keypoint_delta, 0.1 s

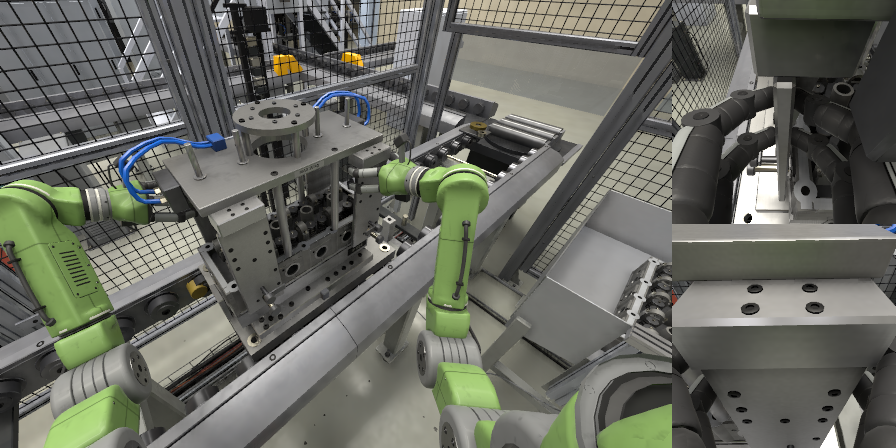R 64 341 570, -62 26 74, 76 -1 64, 66, tips 18 -45 146, 18 36 144, -18 38 144, -18 -39 144. L -314 365 482, 71 37 60, 64 1 -76, 4, tips 18 10 146, 18 -11 146, -18 -11 146, -18 10 146. Base. Head -11 42. Camera 796, 0 68 74, 100 0 0

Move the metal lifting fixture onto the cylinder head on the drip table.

R499479495512496511488489492t500523498i500466493m500465492r500537492 L503479496497498505503497498t500476486i500535478m500535478r500465477 E500500
